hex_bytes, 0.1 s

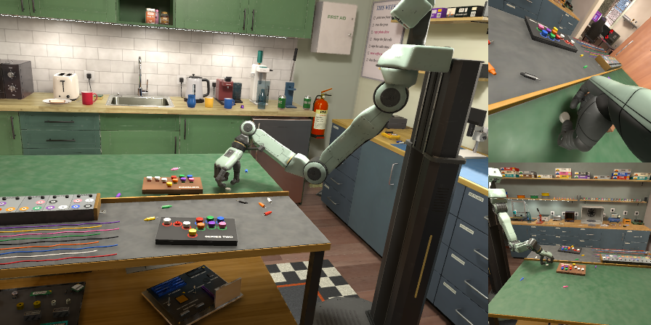R -27 611 1506, 0 100 0, -70 0 -71, 17, tips 23 30 129, 23 81 130, 8 53 90, -13 48 79. Base. Camera 630, 2 31 95, 100 -7 0

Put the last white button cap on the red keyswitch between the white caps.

8057FF833800800800D91800800800800800800800800800800800800800800800
